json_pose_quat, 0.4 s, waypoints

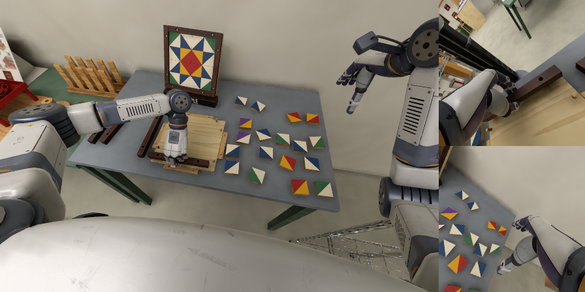R 556 -261 1105, 0 0 -100, 100 0 0, 96, tips 15 -12 123, 21 106 124, 4 106 125, -13 107 122, -28 104 102. L 397 228 852, 0 -4 -100, 100 -1 0, 17, tips 16 -29 124, 23 -61 125, 6 -61 126, -10 -43 56, -22 -41 51. Base. Head 11 57. Camera 119 13 1426, 53 10 -84, 19 -98 0
{"right": {"position": [0.556, -0.261, 1.105], "rotation": [0.000, -0.707, -0.707, 0.000], "gripper": 0.096, "thumb": [0.015, -0.012, 0.123], "index": [0.021, 0.106, 0.124], "middle": [0.004, 0.106, 0.125], "ring": [-0.013, 0.107, 0.122], "little": [-0.028, 0.104, 0.102]}, "left": {"position": [0.397, 0.228, 0.852], "rotation": [0.011, 0.710, 0.704, -0.014], "gripper": 0.017, "thumb": [0.016, -0.029, 0.124], "index": [0.023, -0.061, 0.125], "middle": [0.006, -0.061, 0.126], "ring": [-0.010, -0.043, 0.056], "little": [-0.022, -0.041, 0.051]}, "base": [0.000, 0.000, 0.000], "head": [0.189, 0.997]}

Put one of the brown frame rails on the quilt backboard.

{"left": {"position": [0.397, 0.228, 0.844], "gripper": 0.003, "thumb": [0.016, -0.041, 0.121], "index": [0.022, -0.054, 0.123], "middle": [0.006, -0.054, 0.123], "little": [-0.021, -0.041, 0.051]}}
